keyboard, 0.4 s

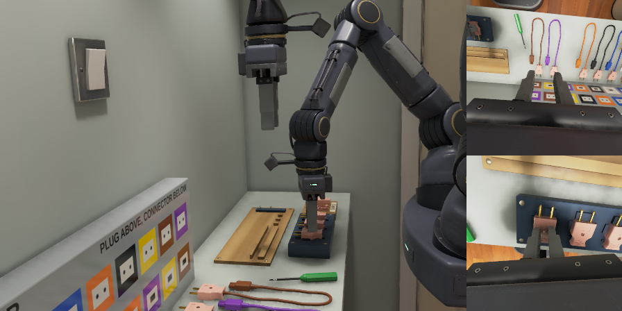R 159 357 1048, 0 100 0, 4 0 100, 12. L 56 91 796, 1 100 0, -25 0 -97, 30. Base. Camera 417, -1 18 98, 100 5 0

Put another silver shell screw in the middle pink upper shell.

R> a7 r11 w27 e1 z3
